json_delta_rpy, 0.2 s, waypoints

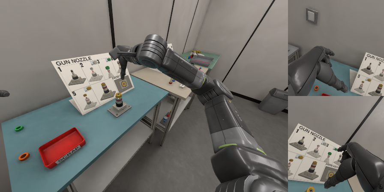R 587 -168 273, 55 15 -82, 83 7 56, 72, tips 15 -12 123, 16 106 124, 6 44 75, -10 40 66, -22 39 60. L 491 183 294, 67 -46 -58, -61 -79 -8, 72, tips 15 12 123, 15 -105 124, 6 -44 75, -10 -40 66, -21 -39 60. Base. Camera 151 -45 436, 68 -44 -59, -49 -87 8

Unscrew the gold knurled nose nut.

{"right": {"position": {"x": -15.1, "y": -8.6, "z": -24.2}, "rotation": {"roll": 0.5, "pitch": 14.8, "yaw": -8.8}, "thumb": {"thumb_x": -0.2, "thumb_y": 0.3, "thumb_z": 0.1}, "index": {"index_x": 0.2, "index_y": 0.1, "index_z": 0.4}, "middle": {"middle_x": 0.3, "middle_y": -0.1, "middle_z": 0.1}, "ring": {"ring_x": -0.3, "ring_y": 0.5, "ring_z": 0.1}, "little": {"little_x": 0.3, "little_y": 0.0, "little_z": -0.1}}, "left": {"position": {"x": -0.1, "y": 0.0, "z": 0.3}, "thumb": {"thumb_x": -0.1, "thumb_y": -0.3, "thumb_z": 0.1}, "index": {"index_x": -0.1, "index_y": -0.3, "index_z": 0.5}, "middle": {"middle_x": 0.0, "middle_y": 0.0, "middle_z": -0.1}, "ring": {"ring_x": 0.0, "ring_y": 0.0, "ring_z": 0.4}, "little": {"little_x": 0.5, "little_y": -0.1, "little_z": 0.5}}, "base": {"forward": 0.1, "left": 0.0, "turn_left": 0.0}}
